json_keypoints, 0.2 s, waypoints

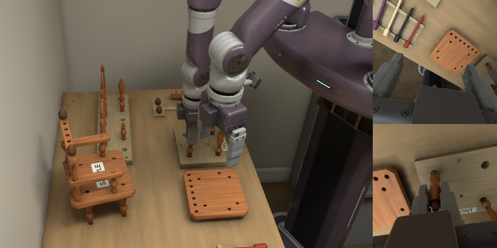R 375 -159 93, 0 0 -100, -41 -91 0, 20. L 495 106 308, 0 0 -100, 0 -100 0, 94. Base. Camera 970 667 925, -45 -65 -61, -84 53 6
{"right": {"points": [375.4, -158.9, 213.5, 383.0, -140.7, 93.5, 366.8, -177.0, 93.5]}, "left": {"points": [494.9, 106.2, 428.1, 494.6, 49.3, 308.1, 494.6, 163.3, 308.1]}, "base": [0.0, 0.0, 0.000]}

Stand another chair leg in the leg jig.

{"right": {"points": [375.1, -159.1, 208.9, 378.9, -149.8, 88.9, 370.7, -168.0, 88.9]}, "left": {"points": [494.9, 106.0, 428.0, 494.7, 49.1, 308.0, 494.7, 163.1, 308.1]}, "base": [0.0, 0.0, 0.001]}
